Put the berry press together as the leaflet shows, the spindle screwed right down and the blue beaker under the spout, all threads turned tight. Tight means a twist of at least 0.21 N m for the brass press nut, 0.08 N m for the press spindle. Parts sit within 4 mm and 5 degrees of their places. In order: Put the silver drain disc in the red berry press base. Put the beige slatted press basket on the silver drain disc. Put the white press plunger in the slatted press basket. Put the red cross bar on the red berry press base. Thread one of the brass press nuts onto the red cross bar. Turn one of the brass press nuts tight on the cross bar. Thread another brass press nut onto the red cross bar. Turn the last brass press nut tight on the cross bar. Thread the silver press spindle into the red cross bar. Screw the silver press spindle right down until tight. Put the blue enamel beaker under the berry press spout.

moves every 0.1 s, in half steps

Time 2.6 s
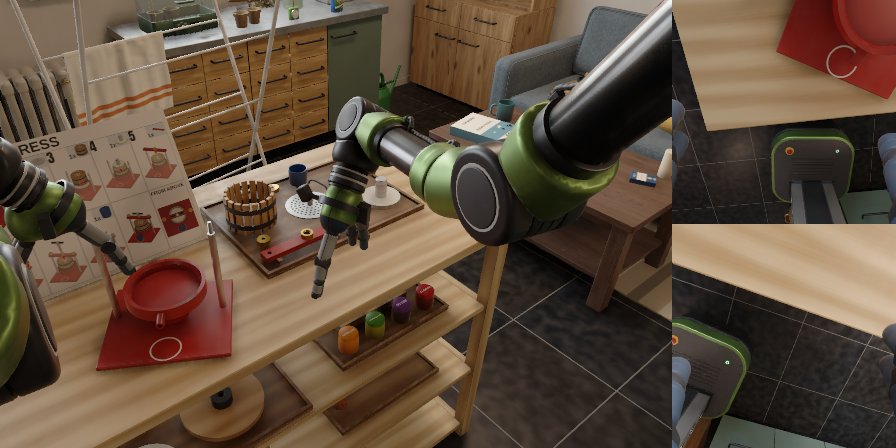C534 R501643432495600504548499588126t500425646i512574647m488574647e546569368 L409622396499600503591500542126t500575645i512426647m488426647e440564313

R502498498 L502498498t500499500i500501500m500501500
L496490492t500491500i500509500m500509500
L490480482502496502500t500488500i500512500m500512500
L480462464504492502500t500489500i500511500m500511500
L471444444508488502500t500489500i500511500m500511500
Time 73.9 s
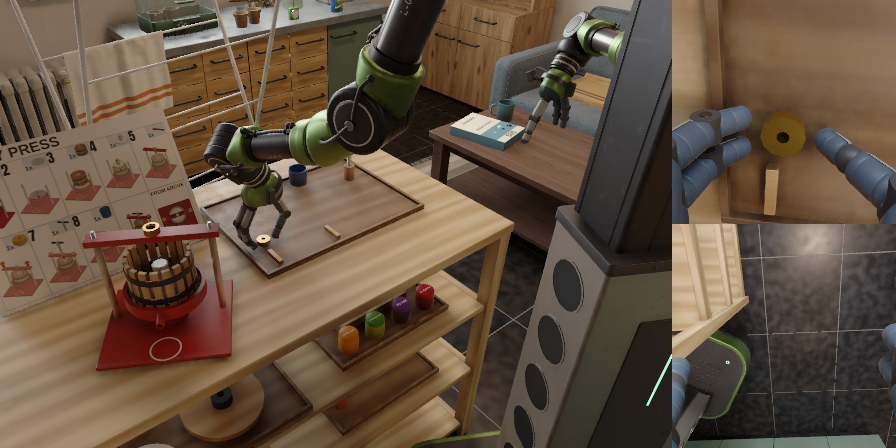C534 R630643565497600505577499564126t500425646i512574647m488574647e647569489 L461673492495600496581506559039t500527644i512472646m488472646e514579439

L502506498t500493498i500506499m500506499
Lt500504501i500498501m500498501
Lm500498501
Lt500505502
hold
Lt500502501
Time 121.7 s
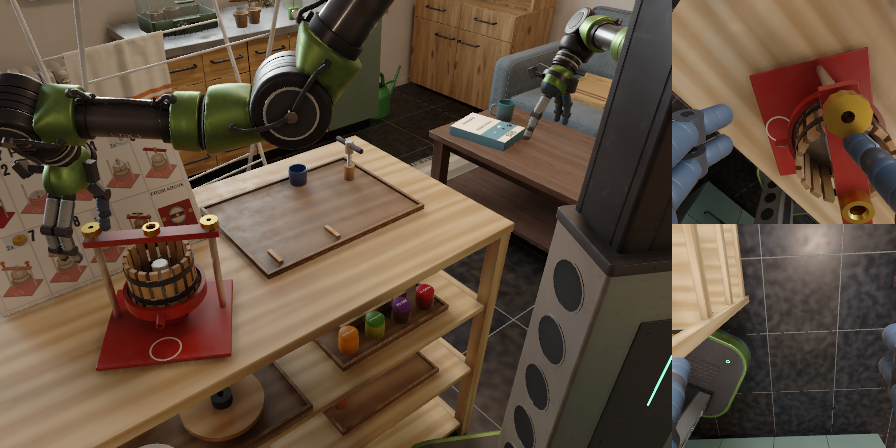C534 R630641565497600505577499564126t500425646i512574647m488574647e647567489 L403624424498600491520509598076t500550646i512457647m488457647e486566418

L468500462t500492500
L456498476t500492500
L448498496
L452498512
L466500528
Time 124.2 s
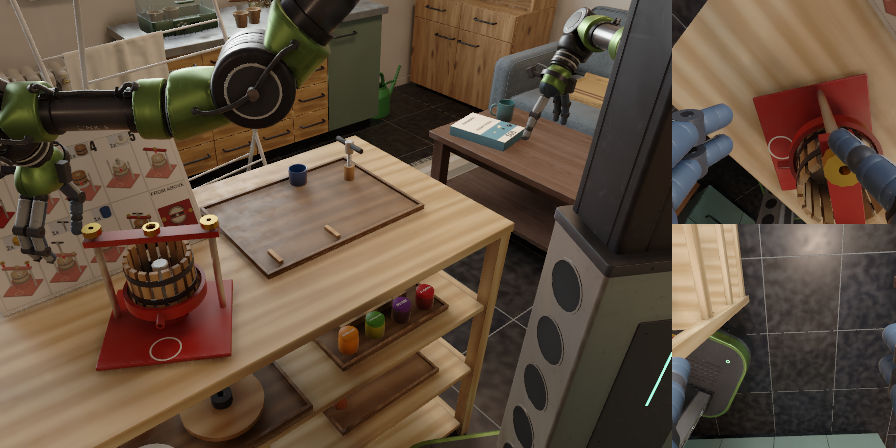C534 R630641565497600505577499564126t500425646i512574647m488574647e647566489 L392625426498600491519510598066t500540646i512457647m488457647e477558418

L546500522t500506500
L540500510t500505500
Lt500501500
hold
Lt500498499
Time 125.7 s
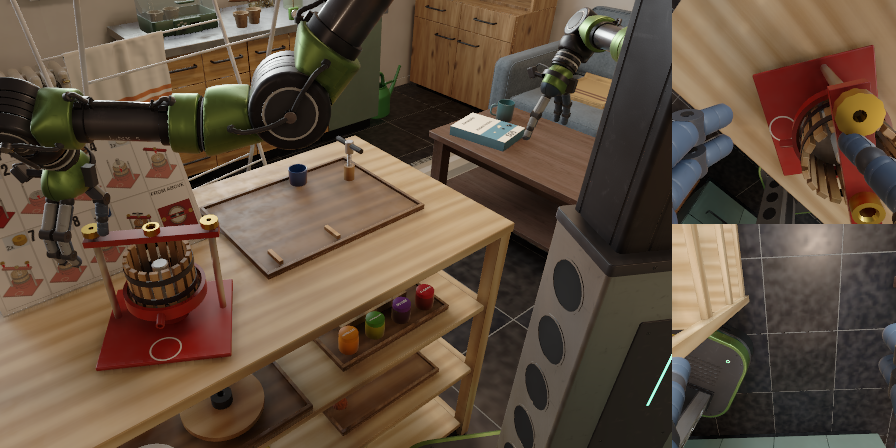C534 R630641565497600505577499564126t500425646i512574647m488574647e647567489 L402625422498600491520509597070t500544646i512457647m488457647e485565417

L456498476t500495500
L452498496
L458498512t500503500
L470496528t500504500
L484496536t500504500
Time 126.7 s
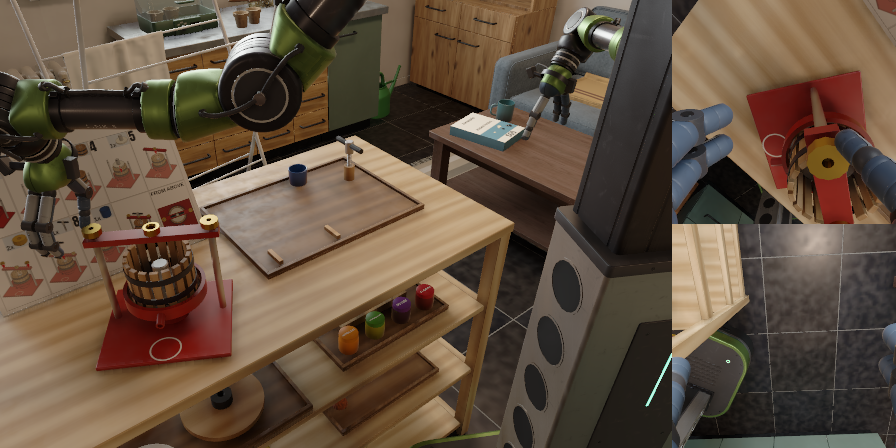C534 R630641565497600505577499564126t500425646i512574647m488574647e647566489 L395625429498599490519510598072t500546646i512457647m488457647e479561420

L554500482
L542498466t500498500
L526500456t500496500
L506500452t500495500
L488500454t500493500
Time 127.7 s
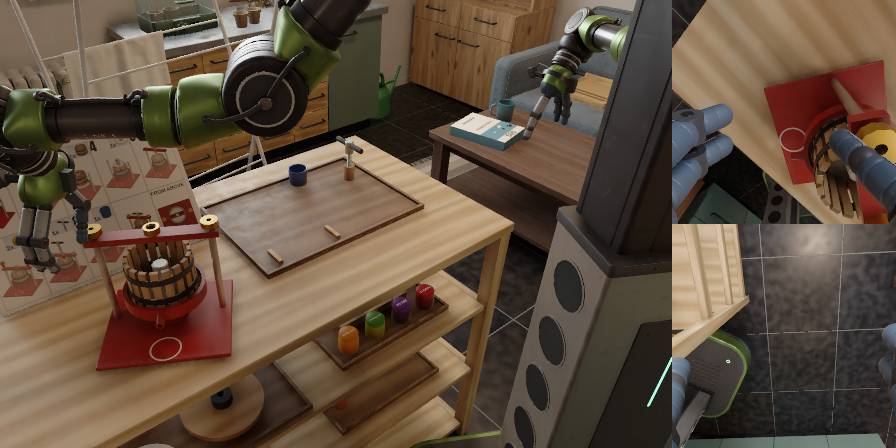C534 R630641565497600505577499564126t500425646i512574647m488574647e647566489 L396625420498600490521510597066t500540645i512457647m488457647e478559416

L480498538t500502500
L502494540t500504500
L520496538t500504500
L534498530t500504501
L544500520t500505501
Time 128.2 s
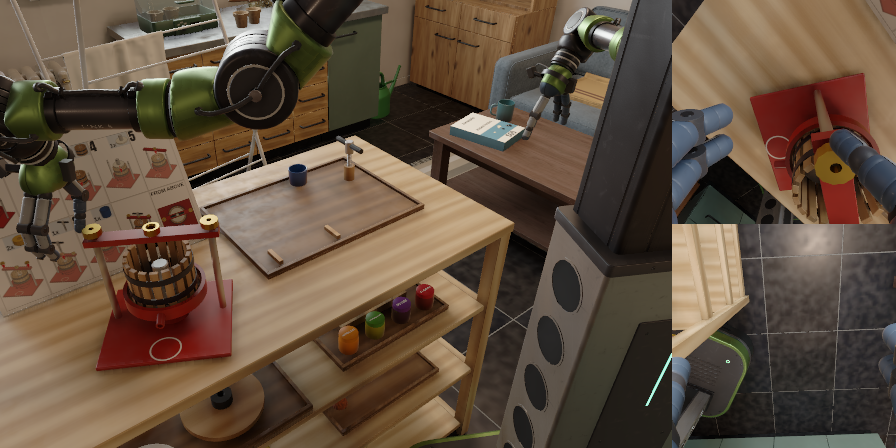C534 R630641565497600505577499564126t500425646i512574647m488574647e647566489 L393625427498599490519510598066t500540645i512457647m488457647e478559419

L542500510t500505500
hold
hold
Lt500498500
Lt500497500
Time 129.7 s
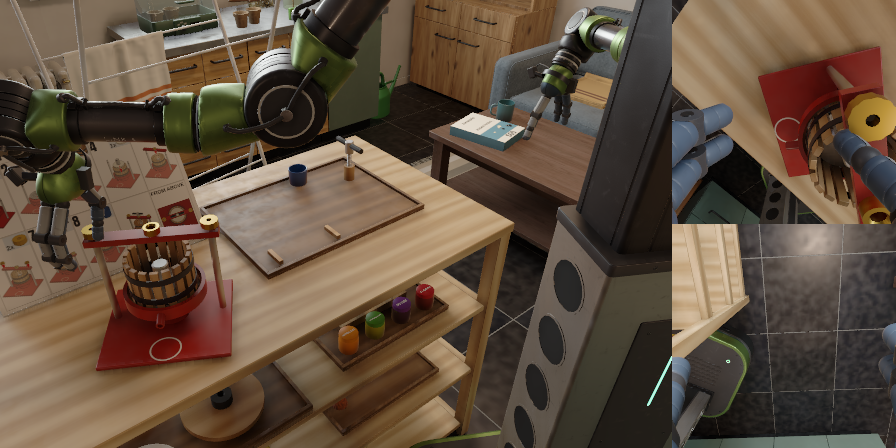C534 R630641565497600505577499564126t500425646i512574647m488574647e647567489 L401625420498600490521510597067t500541645i512457647m488457647e484564416

L452498496t500498500
L458500512t500504500
L470498528
L484496538t500504500
L500496542t500504500
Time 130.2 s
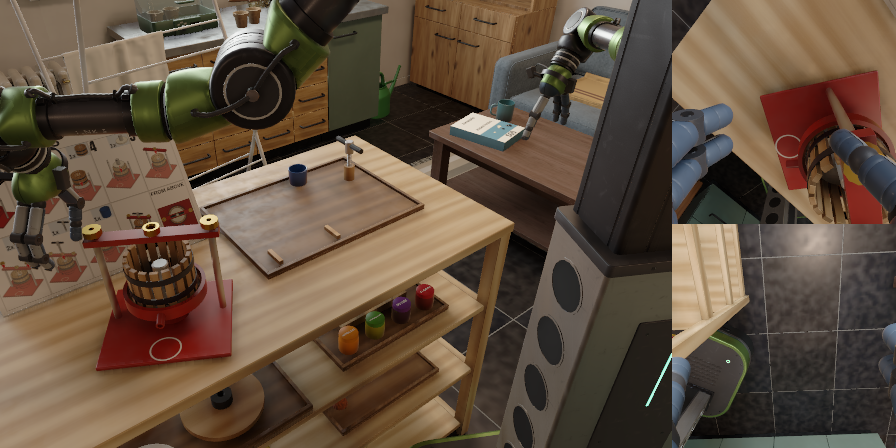C534 R630641565497600505577499564126t500425646i512574647m488574647e647566489 L393626422499599490520510597066t500541645i512457647m488457647e476558417

L514498540t500505500
L518498530t500506500
L518500518t500507500
hold
Lt500503500
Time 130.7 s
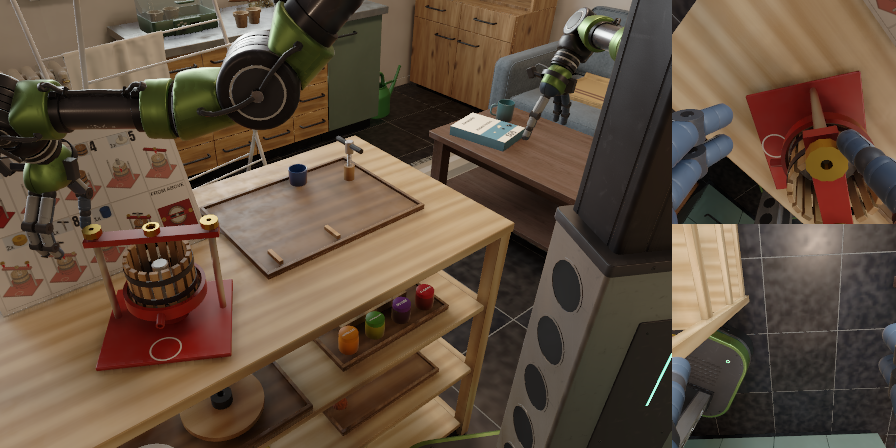C534 R630641565497600505577499564126t500425646i512574647m488574647e647566489 L394625429498599490520510598072t500546645i512457647m488457647e478559419

hold
hold
Lt500499501
Lt500498501
L508500508502482500500t500500501i500508500m500508500
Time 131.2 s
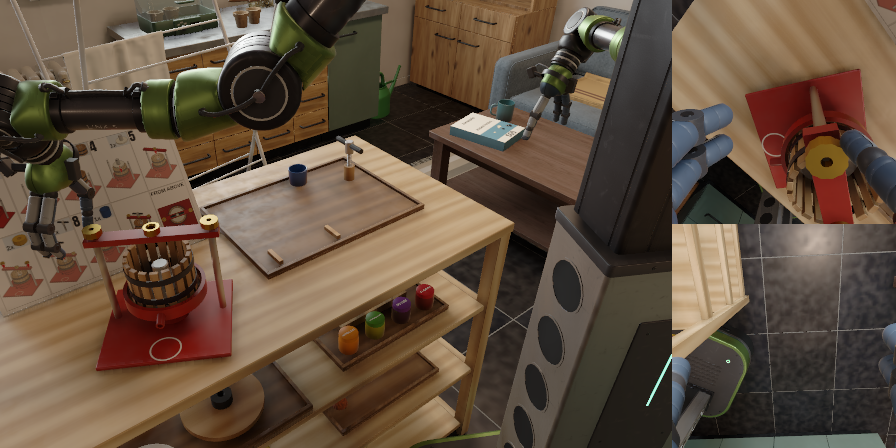C534 R630641565497600505577499564126t500425646i512574647m488574647e647566489 L394626428498600490520510597073t500548646i512457647m488457647e478559419

L520502524504450502500t500501500i500512500m500512500
L530506534506416504500m500512500
L532504536508388506500t500502499i500512499m500512499
L526502530508374506500t500498499i500501499m500501499
L516500518510366506500t500491499i500503499m500503499
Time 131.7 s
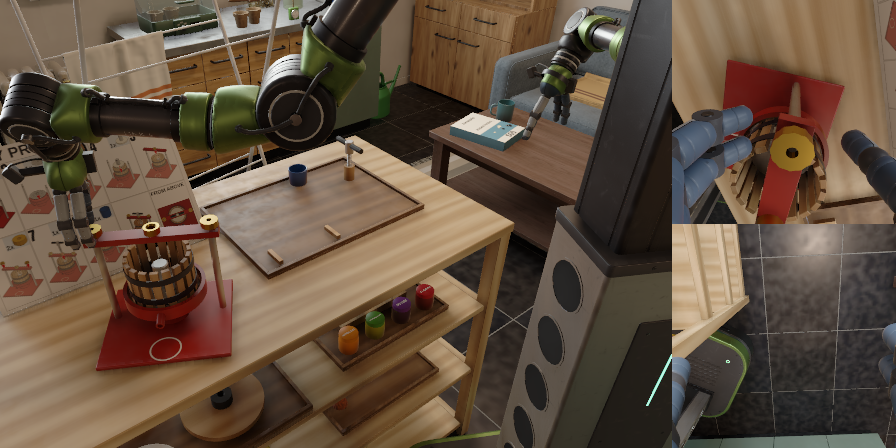C534 R630641565497600505577499564126t500425646i512574647m488574647e647566489 L398627434501600493466507594060t500549646i512471646m488471646e490568421

L508498508510364506500t500493500i500504500m500504500
L504498502510362508500t500488500i500504500m500504500
L502498500510386508500t500488500i500504500m500504500
L500496500506426506500t500488500
L500496502504464504500t500492500i500500501m500499500
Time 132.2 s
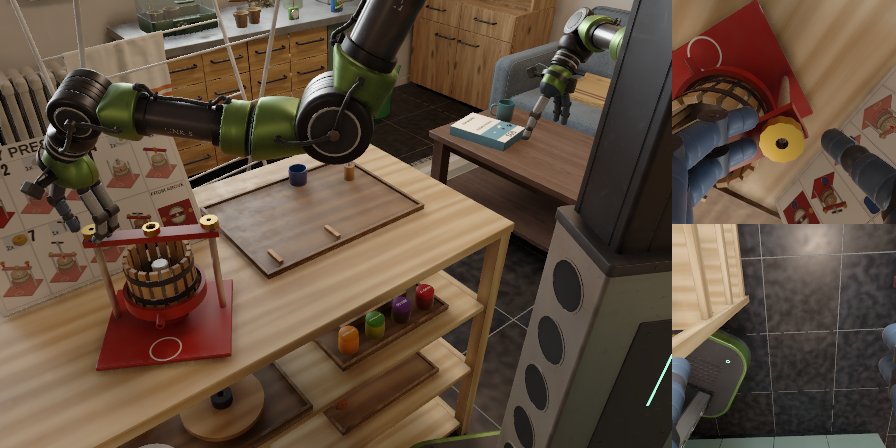C534 R630641565497600505577499564126t500425646i512574647m488574647e647566489 L399627435501600500408501538041t500533645i512474646m488474646e501574424

Lt500496499i500505499m500505499
Lt500497500i500501500m500501500
Li500502499
Lt500493498i500504499m500504499
Lt500496501i500504501m500503501
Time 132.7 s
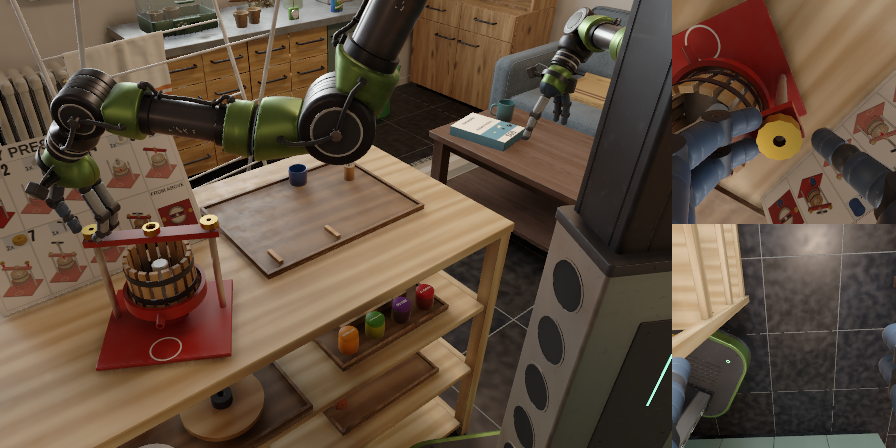C534 R630641565497600505577499564126t500425646i512574647m488574647e647566489 L399627435500600500406500533033t500527645i512477646m488476646e502574424

Lt500496501i500503501m500503501
Lt500498501i500503501m500498501
Lt500495500i500505500
Lt500495500i500501500
Lt500495500
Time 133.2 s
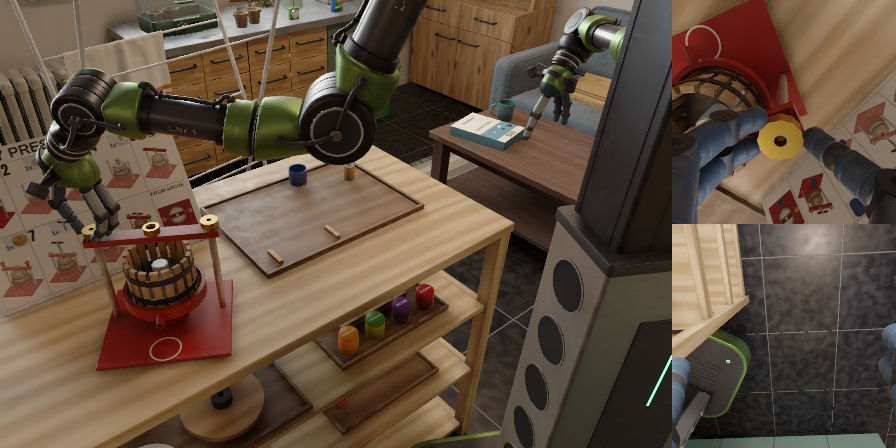C534 R630641565497600505577499564126t500425646i512574647m488574647e647566489 L399627435500600500406500533025t500520646i512480647m488476647e502574424

Lt500496498i500505498m500504499
Lt500488495i500513496m500512497
Lt500484493i500517494m500515496
Lt500487495i500514495m500511497
L504496498500518500500t500485493i500515494m500512496
L506496498500552500500
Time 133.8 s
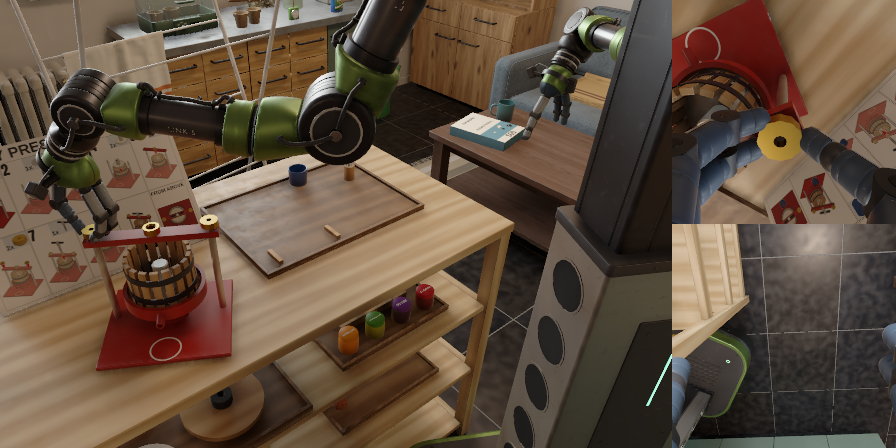C534 R630641565497600505577499564126t500425646i512574647m488574647e647566489 L399627435501600500407501537020t500519645i512482646m488480646e502574424

L506496498500584502500
L504496498500606502500t500483493
L504496498502616502500t500480492i500516494m500512496
L504496498502618500500t500478490i500518493m500514495
L504496498502620500500t500477490i500519493m500515495
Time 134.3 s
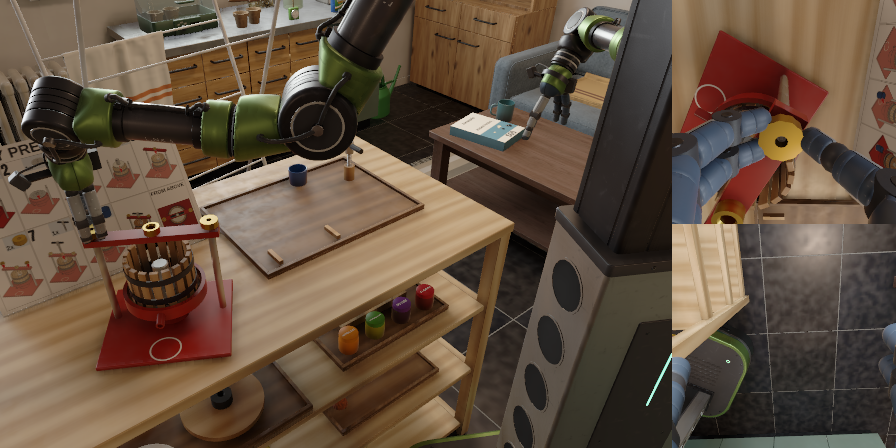C534 R630641565497600505577499564126t500425646i512574647m488574647e647566489 L399627436500600499454501589020t500519644i512483646m488481646e495571421

L504496496502620500500
L504494496502620500500
L504494496502620500500
L504494496504600500500
L502494496504566498500
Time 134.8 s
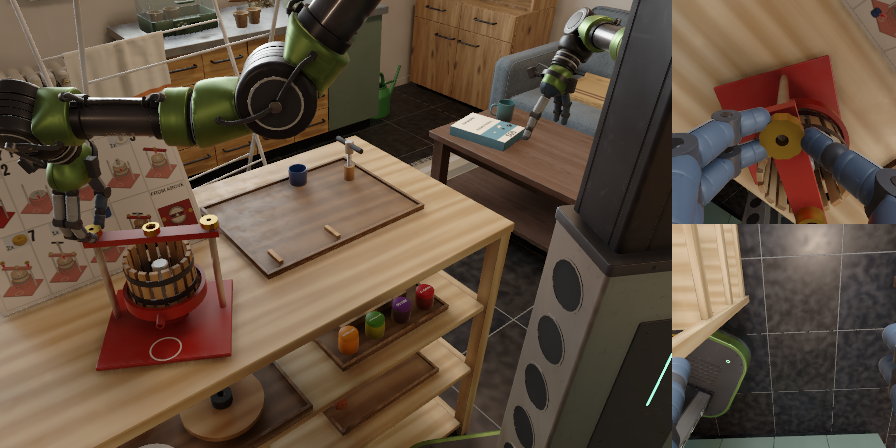C534 R630641565497600505577499564126t500425646i512574647m488574647e647566489 L400627436499600499523501597019t500519644i512482646m488483645e482563420

L502496496502534498500
hold
hold
hold
hold
L502496494500536500500
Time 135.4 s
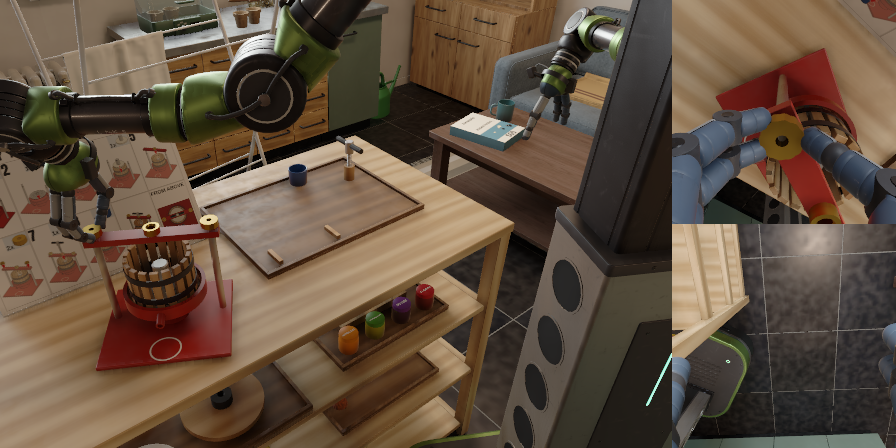C534 R630641565497600505577499564126t500425646i512574647m488574647e647567489 L400627436500600500536500593020t500519644i512483646m488482646e479561420

L502496494500564500500
L502496496500564500500
Lt500476489i500521491m500510496
hold
hold
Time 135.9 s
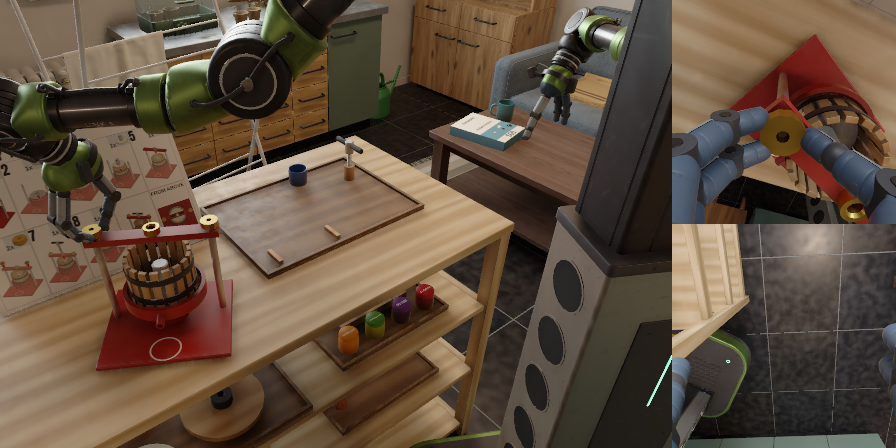C534 R630641565497600505577499564126t500425646i512574647m488574647e647566489 L400627435500600500561500579019t500519644i512481647m488485645e474556421

hold
hold
L498496498t500482492i500517493m500507497
Lt500494498i500506498m500503499
Lt500501500i500499500m500499500
L498494498500500502500t500502500i500498500m500499500
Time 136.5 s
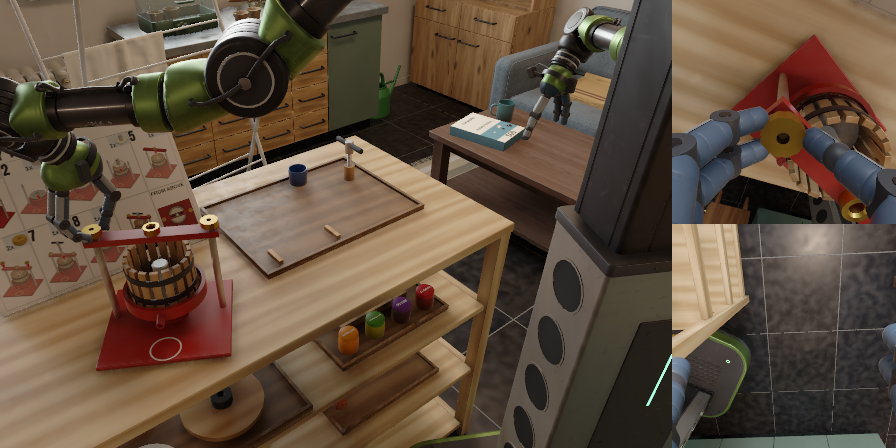C534 R630641565497600505577499564126t500425646i512574647m488574647e647566489 L400627435500600500562500578023t500521645i512481647m488483646e474556421

Lt500503500i500496500m500497500
Lt500503500i500495500m500496500
L502492498t500506500i500493500m500492500
L504488498500498500500t500507501m500493501
L504480498500492500500t500503501
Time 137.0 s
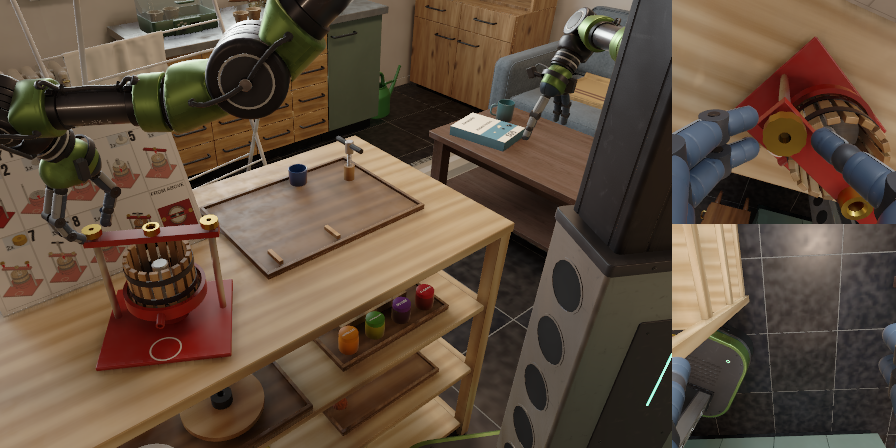C534 R630641565497600505577499564126t500425646i512574647m488574647e647566489 L400626435500600500562500579037t500528645i512474647m488475646e474556421

L504474498500484500500m500497501
L502468498500472500500t500499500
L504464500500464500500
L514468510502470506500
L524474522502482514500
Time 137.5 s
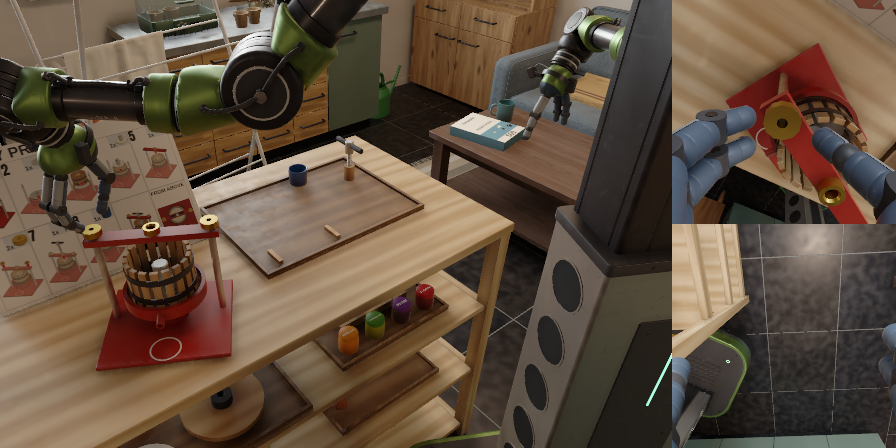C534 R630641565497600505577499564126t500425646i512574647m488574647e647566489 L400620436498600500547501588038t500528645i512473647m488473647e478560421

L546484544504492522500
L565490565506496528500
L587496589510498534500
L603500609514498536500
L613502621518498534500
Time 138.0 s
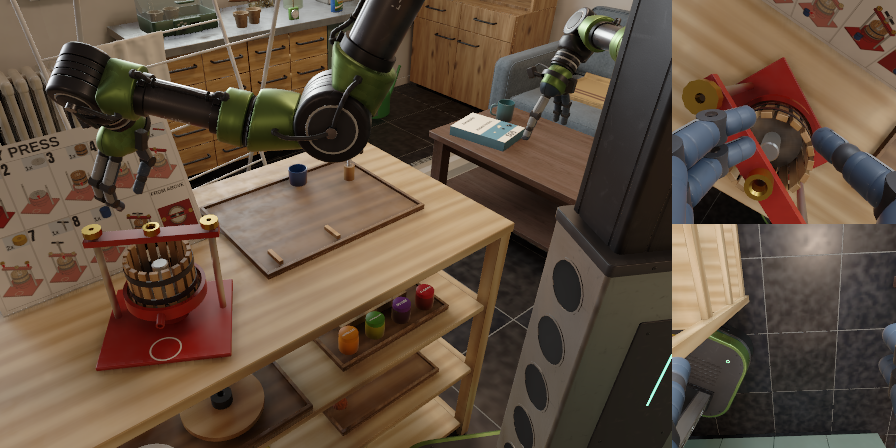C534 R630641565497600505577499564126t500425646i512574647m488574647e647566489 L414619452478597505543505590038t500528645i512473647m488473647e501574425

L617504625520498528500
L619508627522498520500
L617510627522498514500
L617512627522500508500
L615512627522502502500
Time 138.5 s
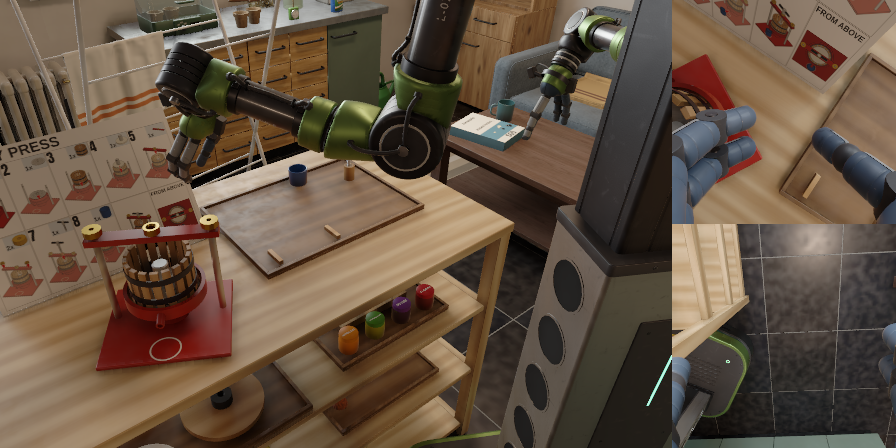C534 R630641565497600505577499564126t500425646i512574647m488574647e647566489 L436621478466592517542498591038t500528645i512473647m488473647e527581425

L615514627518504496500
L613514627516504490500
L613516627512506486500
L611516629508508484500
L611518629502510482500
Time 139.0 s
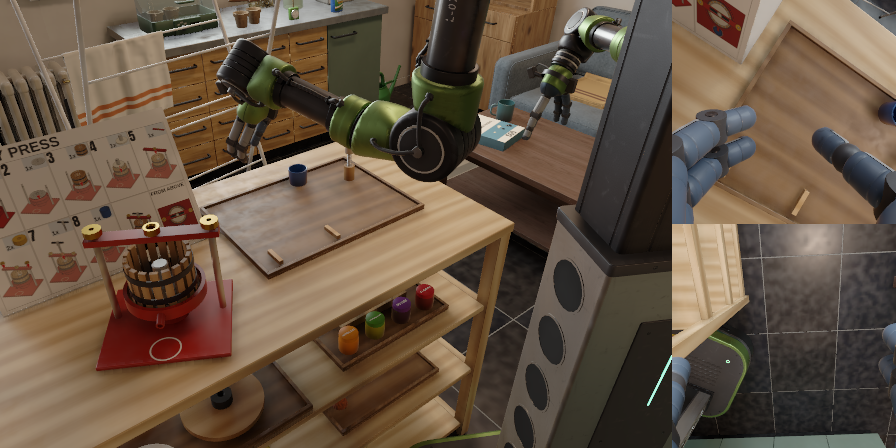C534 R630641565497600505577499564126t500425646i512574647m488574647e647566489 L458624505473593526544488589038t500528645i512473647m488473647e535582424

L611518631496510482500
L613520631492510482500
L613520631490510482500
L613522631486512482500
L611524631482512484500
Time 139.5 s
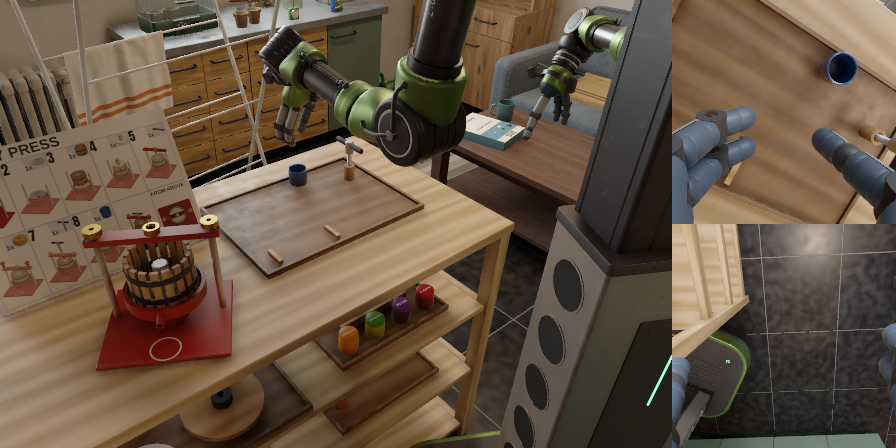C534 R630641565497600505577499564126t500425646i512574647m488574647e647567489 L478628528485596522548488587038t500528645i512473647m488473647e530581432

L611526633478512486500
L611528631476512486500
L609530627476512488500
L603534619476512492500
L589536601478510494500
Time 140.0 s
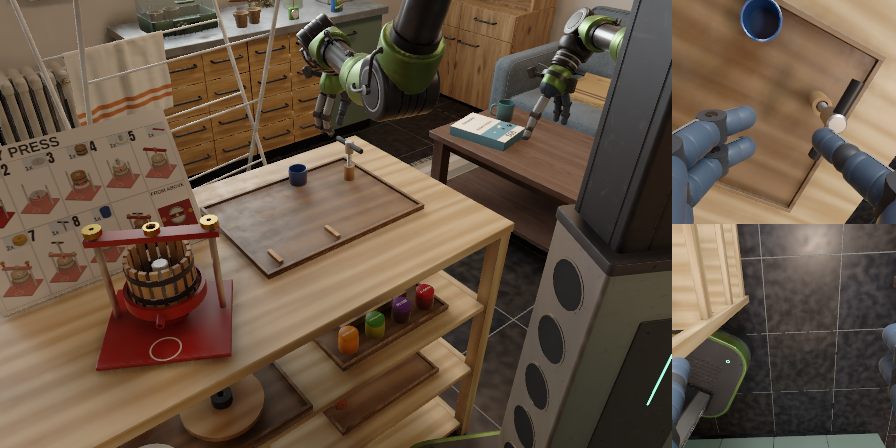C534 R630641565497600505577499564126t500425646i512574647m488574647e647567489 L499634554494600506554498584038t500528645i512473647m488473647e525574455

L571538581480508496500
L548536554486504496500
L530530532490502498500
L516520514
hold
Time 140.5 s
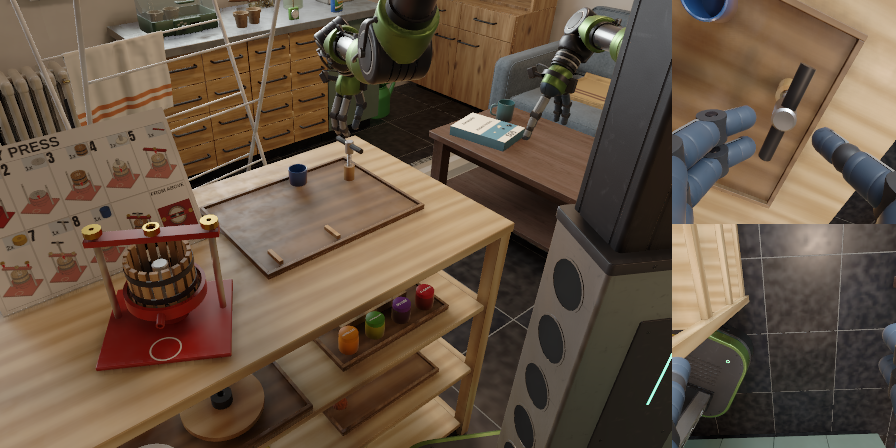C534 R630641565497600505577499564126t500425646i512574647m488574647e647567489 L509642566497600495557506582038t500528645i512473647m488473647e524566472

hold
hold
hold
L500518496500498500500t500499500i500501500m500501500
L502538496500496500500
L502552496500494500500
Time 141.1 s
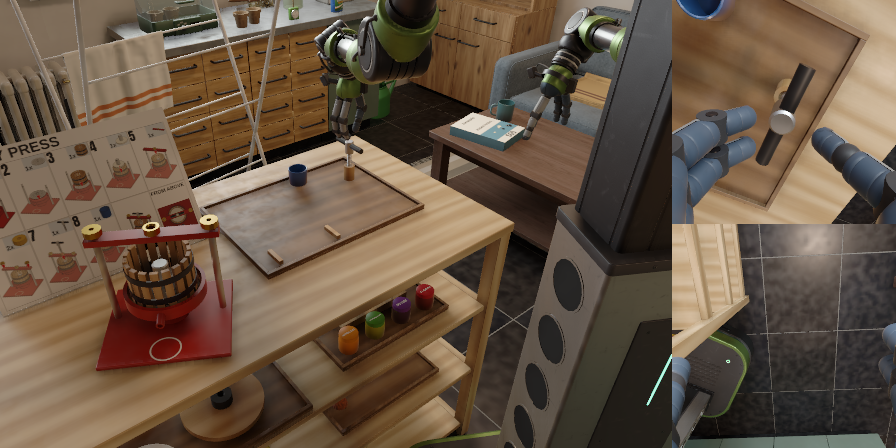C534 R630641565497600505577499564126t500425646i512574647m488574647e647567489 L509644566497600495556506582037t500527645i512473647m488474647e524565473

L502554496
L502548496
L500538496
L500528496
L500516496
